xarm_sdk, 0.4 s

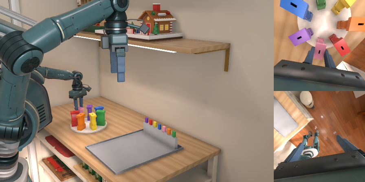R 388 -283 540, 0 0 -100, 0 -100 0, 110. L 292 661 111, 0 1 -100, -76 -65 -1, 31. Base. Camera 245 -1128 737, 23 93 -28, 97 -24 -1
right.set_servo_cartesian([388.4, -283.4, 540.0, 180.0, 0.0, 0.0])
right.set_gripper_position(850)
left.set_servo_cartesian([292.4, 661.0, 110.5, -179.6, 0.1, -49.3])
left.set_gripper_position(240)
base.move(0.0, 0.0, 0.0)

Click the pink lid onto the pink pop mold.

right.set_servo_cartesian([388.1, -283.4, 539.6, 180.0, 0.0, 0.0])
left.set_servo_cartesian([292.4, 661.2, 110.5, -179.6, 0.1, -49.3])
left.set_gripper_position(343)
